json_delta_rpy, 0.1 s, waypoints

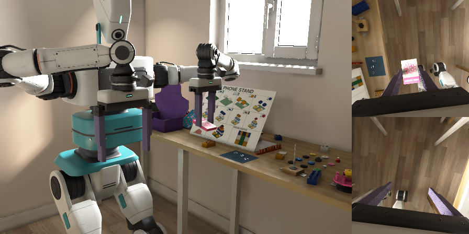R 465 -208 199, 0 0 -100, 0 -100 0, 128. L 345 225 192, 0 0 -100, 0 -100 0, 54. Base. Camera 1191 -679 480, -73 65 -21, 67 75 1

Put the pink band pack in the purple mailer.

{"right": {"position": {"x": 0.0, "y": -0.9, "z": 0.0}}, "left": {"position": {"x": 0.0, "y": -0.1, "z": 0.2}, "grip": 0.40}, "base": {"forward": -31.3, "left": -0.3, "turn_left": 0.3}}
